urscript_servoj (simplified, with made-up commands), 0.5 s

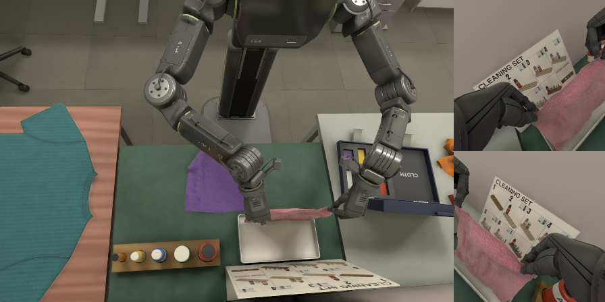R joints 71 30 -67 82 55 -61 46, 653 -76 1025, 1 24 -97, 99 15 4, 0, tips 12 34 106, 20 42 106, 5 45 107, -8 36 47, -18 35 42. L joints 64 33 -54 82 56 -65 33, 655 131 1030, 0 -23 -97, -98 18 -5, 0, tips 13 -36 105, 22 -41 105, 3 -38 106, -9 -36 47, -18 -35 43. Torso joints 772. Base. Camera 766 -261 1814, -36 11 -93, 6 99 9
right: servoj([1.2373, 0.5173, -1.1762, 1.4284, 0.9577, -1.0721, 0.8017])
right: rq_move(255)
right: set_thumb([0.012, 0.034, 0.106])
right: set_index([0.020, 0.042, 0.106])
right: set_middle([0.005, 0.045, 0.107])
right: set_ring([-0.008, 0.036, 0.047])
right: set_little([-0.018, 0.035, 0.042])
left: servoj([1.1108, 0.5778, -0.9447, 1.4374, 0.9718, -1.1365, 0.5724])
left: rq_move(255)
left: set_thumb([0.013, -0.036, 0.105])
left: set_index([0.022, -0.041, 0.105])
left: set_middle([0.003, -0.038, 0.106])
left: set_ring([-0.009, -0.036, 0.047])
left: set_little([-0.018, -0.035, 0.043])
set_torso([0.772])
set_base([0.000, 0.000, 0.0000])

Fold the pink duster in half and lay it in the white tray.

right: servoj([1.2465, 0.5950, -1.1494, 1.6316, 0.9565, -1.1796, 0.9001])
right: rq_move(254)
right: set_thumb([0.014, 0.053, 0.099])
right: set_index([0.017, 0.033, 0.102])
right: set_middle([0.005, 0.035, 0.102])
left: servoj([1.1033, 0.6585, -0.9129, 1.6343, 0.9883, -1.2360, 0.6698])
left: set_thumb([0.014, -0.051, 0.099])
left: set_index([0.018, -0.032, 0.102])
left: set_middle([0.005, -0.031, 0.102])
left: set_ring([-0.009, -0.036, 0.046])
left: set_little([-0.018, -0.034, 0.044])
set_base([0.000, 0.000, 0.0002])
